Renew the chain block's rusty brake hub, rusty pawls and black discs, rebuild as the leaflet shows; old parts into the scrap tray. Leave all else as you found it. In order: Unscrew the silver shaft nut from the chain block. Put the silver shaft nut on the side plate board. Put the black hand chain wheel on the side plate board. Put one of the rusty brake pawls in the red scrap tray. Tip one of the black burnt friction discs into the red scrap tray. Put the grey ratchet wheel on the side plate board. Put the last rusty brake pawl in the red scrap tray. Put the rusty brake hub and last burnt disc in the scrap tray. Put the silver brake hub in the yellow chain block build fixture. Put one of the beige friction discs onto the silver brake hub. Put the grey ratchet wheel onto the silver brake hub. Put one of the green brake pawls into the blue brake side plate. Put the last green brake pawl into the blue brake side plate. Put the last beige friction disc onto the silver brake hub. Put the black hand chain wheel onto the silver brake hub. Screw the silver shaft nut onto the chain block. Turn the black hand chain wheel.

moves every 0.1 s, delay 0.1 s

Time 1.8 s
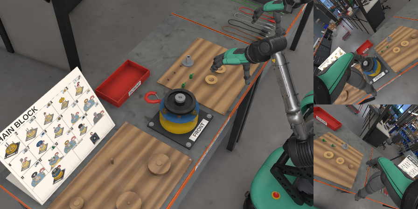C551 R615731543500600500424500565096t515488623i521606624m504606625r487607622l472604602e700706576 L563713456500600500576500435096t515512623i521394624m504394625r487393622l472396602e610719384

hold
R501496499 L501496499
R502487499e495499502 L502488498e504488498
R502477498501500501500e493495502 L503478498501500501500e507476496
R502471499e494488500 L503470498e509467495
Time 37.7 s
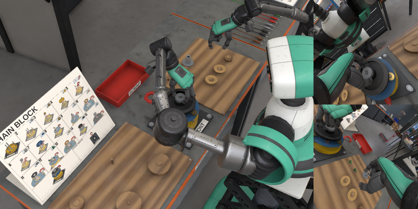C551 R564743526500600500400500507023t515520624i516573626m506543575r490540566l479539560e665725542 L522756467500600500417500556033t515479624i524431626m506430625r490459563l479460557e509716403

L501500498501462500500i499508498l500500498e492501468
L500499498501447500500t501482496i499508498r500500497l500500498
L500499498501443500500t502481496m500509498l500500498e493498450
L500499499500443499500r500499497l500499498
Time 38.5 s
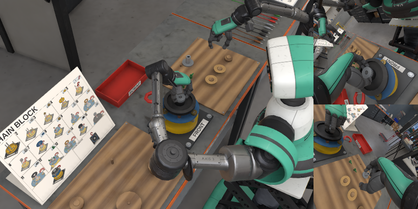C551 R564743526500600500400500507023t515520624i516573626m506543575r490540566l479539560e665725542 L522756467500600499424499435033t514478624i524431625m506430626r490459557l478459552e506715373

L498500499501442500500
L498499499501444500500e514479476
L498499500500447501500t503484496i498511497m500511496r500499500l500500499
L498499500500448501500
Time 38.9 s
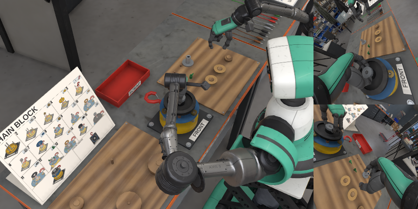C551 R564743526500600500400500507023t515520624i516573626m506543575r490540566l479539560e665725542 L522756467501600500491500400033t515477624i524430626m506430626r490458556l478458551e511709360

L497499500501448501500e509472509
L497499499501447501500
L497498499500445501500e510464533
L497498500500443501500t498483496i499510498m500509497
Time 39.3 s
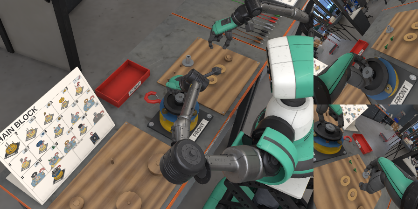C551 R564743526500600500400500507023t515520624i516573626m506543575r490540566l479539560e665725542 L522756467501600500559500419032t518478624i524431625m506431625r490457556l478458551e514699362

L498498500500443501500e515466552
L499498500500443500500
L500499500500443500500e518479556
L500499500500446500500
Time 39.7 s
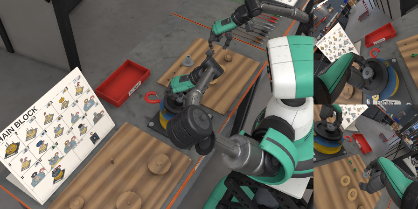C551 R564743526500600500400500507023t515520624i516573626m506543575r490540566l479539560e665725542 L522756467501600500599499484033t515479624i524432625m506432625r490457556l478458551e519686381

L501499499499452501500
L501499499499464500500
L501499500499481500500
hold
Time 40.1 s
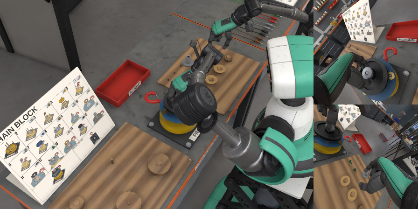C551 R564743526500600500400500507023t515520624i516573626m506543575r490540566l479539560e665725542 L521756467500600500591500542032t514479624i524433625m506431625r490457556l478458551e524683398

L501499499t504481496i498507498
hold
Lt503485497i499506498m500507498
L501500500500502500500t500494499i500503499m500503499
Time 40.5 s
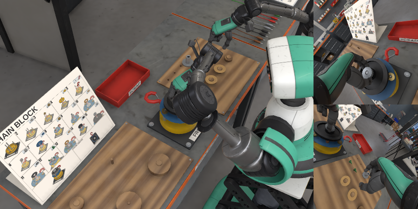C551 R564743526500600500400500507023t515520624i516573626m506543575r490540566l479539560e665725542 L522756467500600500590501543033t515479624i524432625m506431625r490457556l478458551e524683399

L501500500501505500500t499501500i500501500m500499500e501498496
L500500500501513500500t499502500i500499500
L500500500500524500500t499502500i500499500m500499500
L499500500499539500500t499502500i500498500m500498500e490503468
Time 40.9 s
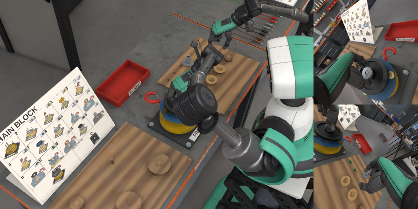C551 R564743526500600500400500507023t515520624i516573626m506543575r490540566l479539560e665725542 L522756467500600500595500532037t514481624i524430626m506429626r490457556l478458551e524683397

L499499500500550500500t499504500i500495500m500495500r500500501l500500501
L498499499500557500500t500503500i500495500r500501502l501501504e484516445
L499499498500559500500r500502506l501503504
L499500498500559500500t501498500i499498500r500501504l500501504e486530444
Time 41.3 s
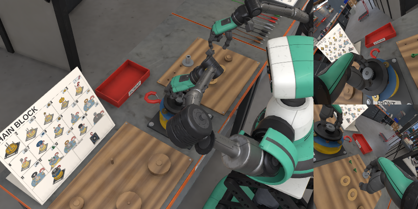C551 R564743526500600500400500507023t515520624i516573626m506543575r490540566l479539560e665725542 L521756468500600499593500464045t514484624i524425626m506424626r490458558l478459553e519686382

L501500499500558500500l500500502
L501500499500556500500r500502503l501500502
L501501499500554499500r500502504l501500502
L500500500500552499500
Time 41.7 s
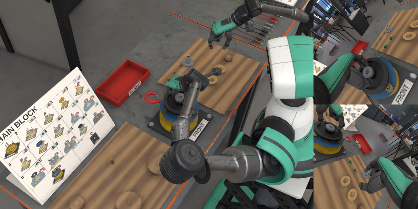C551 R564743525500600500400500507023t515520624i516573626m506543575r490540566l479539560e665725542 L522756467499600499540499409043t515482624i523424626m506424626r490460563l478460556e514699363

L501500500500551499500r500500502l500500502e488534496
L501500499500553499500r500499501e486535507
L500501498500556498500r500499501
L500501499500558498500l501500501
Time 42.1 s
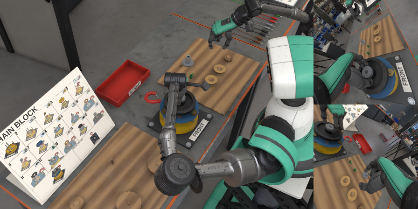C551 R564743525500600500400500507023t515520624i516573626m506543575r490540566l479539560e665725542 L522756467499600499470499405043t515482624i523424626m506424626r490460566l478460558e510712360

L501500500500559498500
L502500500500559499500l500501501e491510548
L502499500499560499500
L501499500499560499500e499503557
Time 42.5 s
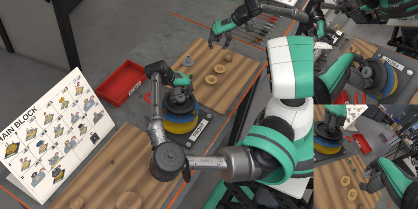C551 R564743526500600500400500507023t515520624i516573626m506543575r490540566l479539560e665725542 L522756467499600501411500455043t515482624i523424626m506424626r490460566l479461560e505719374

L501499500499560499500e504497556
L501500500499557500500l501500500e508492551
L501500500498550500500
L501500500498538500500e509492532
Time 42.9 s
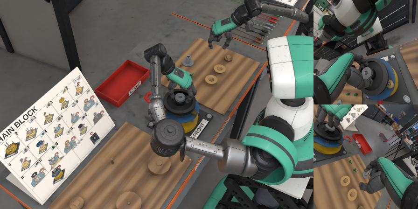C551 R564743526500600500400500507023t515520624i516573626m506543575r490540566l479539560e665725542 L522756467500600501405500532043t515482624i523424626m506424626r490460566l479461560e506718394

L501500500499521500500
L500499500499508501500
hold
hold
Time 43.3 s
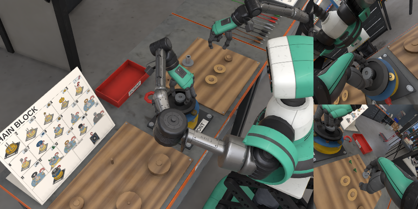C551 R564743526500600500400500507023t515520624i516573626m506543575r490540566l479539560e665725542 L522756467500600500417500556044t515482625i523424626m506424626r490460566l479461560e508716402

Lt500498500i500502500m500502500
Lt500495500i500505500m500506500
Lt500495500i500505500
Lt500500499i500505500m500506500
Lt500501500i500505500m500506500
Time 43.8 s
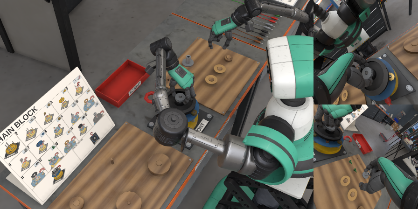C551 R564743526500600500400500507023t515520624i516573626m506543575r490540566l479539560e665725542 L522756467500600500417500556037t515481625i523428626m506429626r490460566l479461560e509716403

Li500506500m500501500
Li500506500m500500499
Lt500495499i500501499m500504498
Lt501488498i499504498m500507498r500500498l500499498
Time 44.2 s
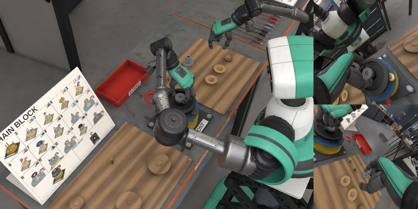C551 R564743525500600500400500507023t515520624i516573626m506543575r490540566l479539560e665725542 L522756467500600500417500556036t515483625i524433626m506430626r490460566l479461560e509716403

Lt501486497i499505498m500508498r500500497l501500497
L500499500500499500500t501487498i499506499l501500497
L500499500500482500500r500500497l501500497
L500499500501461500500r500500497e492502472
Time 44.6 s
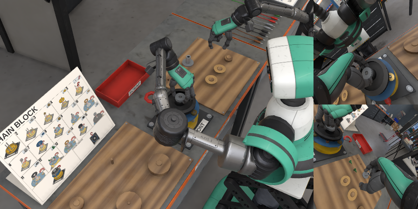C551 R564743526500600500400500507023t515520624i516573626m506543575r490540566l479539560e665725542 L522756467500600500416500555034t515480624i524433625m506431626r490460563l479461557e508716403

L500499499501447500500t501486497i499507498m500509497l500500498e491499458
L500499499501444500500t501485497i499508498m500510497r500500497l500500498
L500499499501443500500t502483497i499509498l500500498e497496446
L499499500501443500500m500511497r500499497l500499498
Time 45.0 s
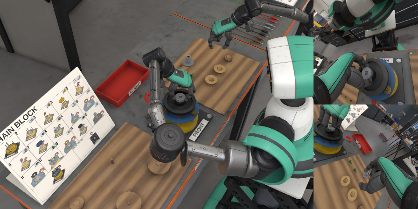C551 R564743526500600500400500507023t515520624i516573626m506543575r490540566l479539560e665725542 L523756467499600500401499488033t514480624i524433625m506431626r490460560l479461554e506716389

L499499499501442500500l500499498
L498499499501442500500m499512496r500499498e509491451
L498499499501442500500
L498499499501443500500r500499499l500499499
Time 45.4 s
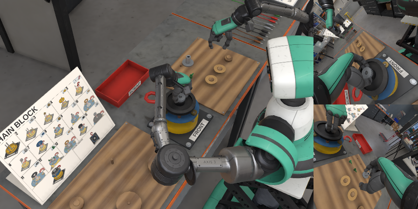C551 R564743526500600500400500507023t515520624i516573626m506543575r490540566l479539560e665725542 L523756467500600499439499421033t514479624i524432626m506430626r490459557l478460552e507714369

L497499499501444500500e514479475
L497499499501446500500
L497498499501447501500t501485497i498510497r499499499
L497498499500448501500
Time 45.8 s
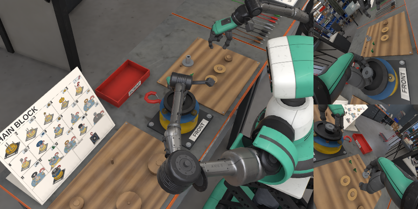C551 R564743526500600500400500507023t515520624i516573626m506543575r490540566l479539560e665725542 L522755468501600500509500400033t516478624i524431626m506430626r490458557l478459551e512706359

L497498499500447501500e509467521
L497498499500445501500
L497497499500443501500e513463543
L498498499500442501500t498484496m500511496r500499500
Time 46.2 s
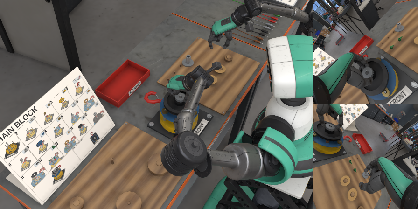C551 R564743526500600500400500507023t515520624i516573626m506543575r490540566l479539560e665725542 L522755468501600500573499432033t518479625i524432626m506432626r490458556l478459551e515695366

L499498499500443501500e518471555
L500498499500443501500
L501498499500446501500
L502499499499453500500e515493543
